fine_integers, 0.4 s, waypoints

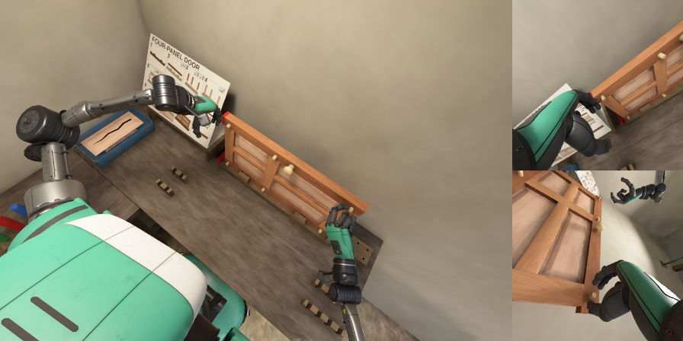R 536 -276 321, 100 -6 -3, 7 94 34, 30, tips 16 25 124, 24 70 125, 7 69 125, -10 40 66, -22 39 60. L 472 236 380, -2 0 -100, -100 2 2, 60, tips 15 -9 124, 24 -85 125, 6 -84 125, -10 -40 66, -21 -39 60. Base. Camera 139 -117 964, 45 21 -87, 59 -80 12
53553,-27556,32143,3239,15690,2233,2990,1558,2458,12426,2387,6986,12518,673,6910,12504,-985,4017,6592,-2152,3921,5951,47175,23615,37993,21920,-22313,-147,6027,1478,-913,12405,2361,-8469,12530,598,-8412,12542,-1034,-4041,6625,-2134,-3930,5965,0,0,0

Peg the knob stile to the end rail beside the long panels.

52336,-27609,32205,3237,15690,2238,2990,1553,2470,12426,2386,6980,12479,678,6910,12506,-995,4036,6573,-2116,3919,5887,47140,23607,38014,21924,-22315,-143,6053,1483,-901,12403,2364,-8510,12534,602,-8392,12539,-1042,-4038,6630,-2100,-3942,5968,10,11,3
